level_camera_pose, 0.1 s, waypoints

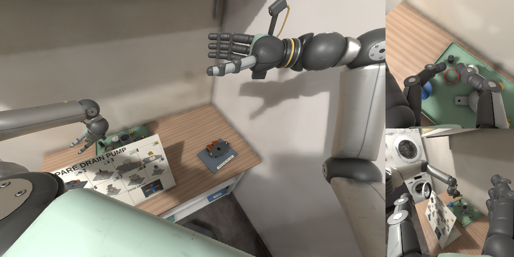R 52 137 347, -99 7 9, 9 2 100, 126, tips 0 -75 145, 23 74 147, 0 74 147, -23 74 147. L -528 588 455, -60 73 34, 51 2 86, 14, tips 0 19 144, 23 -102 130, 0 -13 145, -23 -102 130. Base. Camera 740, 0 76 65, 100 0 0
R513534337401507509509502600126t500500500i500500500m500500500r500500500 L368647364440573534551502586014t500500500i500500500m500500500r500500500 B500500500

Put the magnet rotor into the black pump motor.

L365650366438573526543504590017i500499500m500496501r500499500
